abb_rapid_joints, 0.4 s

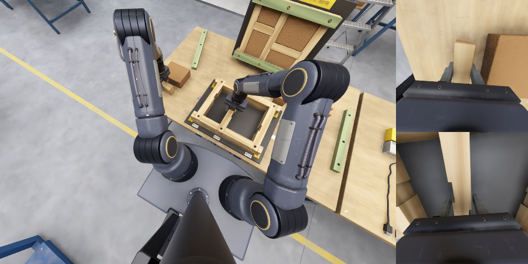R joints -32 64 -7 86 -17 40 46, 472 36 51, 0 0 -100, -7 -100 0, 51. L joints 21 47 -26 83 4 41 44, 450 495 43, 0 0 -100, 99 -11 0, 38. Torso joints 587. Base. Head 28 69. Camera 23 28 754, 32 17 -93, 46 -89 0
T_ROB_R: MoveAbsJ [-31.8,64.1,-7.3,86.3,-17.3,40.4,46.2], vmax, fine, tool0;
T_ROB_R: g_MoveTo 50.8;
T_ROB_L: MoveAbsJ [20.7,47.1,-26.0,82.7,4.4,40.8,43.7], vmax, fine, tool0;
T_ROB_L: g_MoveTo 37.7;
Set_torso [587.0];
Set_base [0.0,0.0,0.0];
Set_head [27.5,68.8];

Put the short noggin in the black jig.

T_ROB_R: MoveAbsJ [-32.3,62.1,-7.1,86.6,-17.1,42.1,46.0], vmax, fine, tool0;
T_ROB_L: MoveAbsJ [19.5,45.2,-26.6,83.4,3.9,42.3,44.2], vmax, fine, tool0;
T_ROB_L: g_MoveTo 27.7;
Set_base [-0.1,0.1,0.0];
